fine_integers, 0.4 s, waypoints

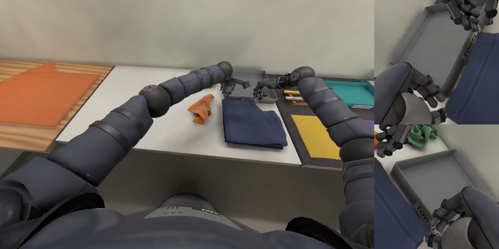R 688 -332 89, 3 0 -100, 91 41 2, 10, tips 15 34 124, 21 59 125, 4 59 125, -12 54 121, -28 56 109. L 686 -162 90, 4 0 -100, -83 56 -3, 8, tips 15 -35 124, 21 -58 125, 4 -57 126, -13 -53 121, -28 -55 109. Base. Head 6 54. Camera 124 6 564, 58 6 -81, 10 -100 0
68786,-33165,8871,16970,26180,234,956,1528,3439,12399,2074,5938,12510,414,5851,12525,-1240,5445,12127,-2787,5586,10922,68558,-16157,8990,-14585,27427,-208,792,1525,-3465,12408,2093,-5812,12524,389,-5703,12550,-1263,-5259,12133,-2772,-5455,10924,0,0,0,986,9483

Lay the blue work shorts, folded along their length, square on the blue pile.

68141,-32809,12378,17631,25061,1013,2640,1519,2353,12403,2075,7018,12504,413,7015,12518,-1239,6872,12185,-2794,7101,10928,67359,-9840,13091,-16288,26597,-138,2559,1515,-2329,12417,2094,-7015,12520,388,-6999,12543,-1263,-6816,12125,-2684,-7045,10934,-15,0,0,979,9483
